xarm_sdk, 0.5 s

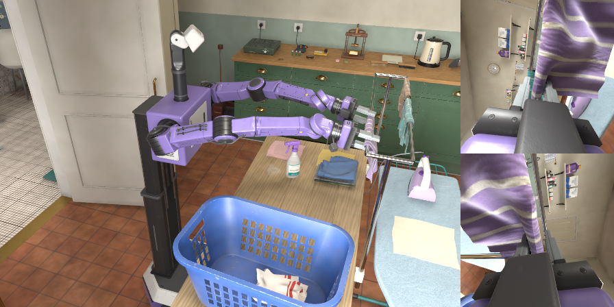R 871 -158 1338, 99 -2 -16, 16 -1 99, 32. L 855 39 1342, 97 -18 -15, -15 3 -99, 30. Base. Camera 761 -1435 2032, -27 80 -53, 95 31 -1
right.set_servo_cartesian([870.6, -157.6, 1338.0, 99.3, -0.1, 88.8])
right.set_gripper_position(288)
left.set_servo_cartesian([855.4, 38.7, 1341.8, -98.9, 0.1, -100.3])
left.set_gripper_position(269)
base.move(0.0, 0.0, 0.0)

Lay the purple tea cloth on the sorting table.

right.set_servo_cartesian([865.2, -157.3, 1338.7, 99.3, -0.1, 88.7])
left.set_servo_cartesian([848.1, 40.6, 1336.3, -91.0, 0.3, -103.0])
